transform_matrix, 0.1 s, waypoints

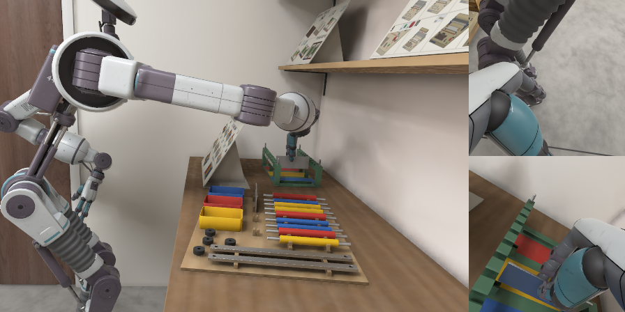R 900 -52 924, 2 8 -100, 43 90 8, 0, tips 21 49 153, 31 65 155, 7 67 154. L -4 355 619, -53 33 -78, -1 92 40, 119, tips 21 14 152, 30 -130 154, 6 -130 154. Base. Camera -14 -1360 1280, 42 88 -23, 91 -42 6
right matrix: -0.902 0.431 0.025 0.900 0.432 0.898 0.082 -0.052 0.013 0.084 -0.996 0.924; gripper: 0.000; thumb: 0.021 0.049 0.153; index: 0.031 0.065 0.155; middle: 0.007 0.067 0.154
left matrix: -0.849 -0.013 -0.528 -0.004 -0.219 0.918 0.330 0.355 0.481 0.395 -0.783 0.619; gripper: 0.119; thumb: 0.021 0.014 0.152; index: 0.030 -0.130 0.154; middle: 0.006 -0.130 0.154
base: 0.000 0.000 0.000

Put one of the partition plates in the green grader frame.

right matrix: -0.918 0.396 0.010 0.899 0.395 0.915 0.083 -0.051 0.024 0.081 -0.996 0.915; thumb: 0.026 0.078 0.141; index: 0.029 0.047 0.147; middle: 0.008 0.055 0.147
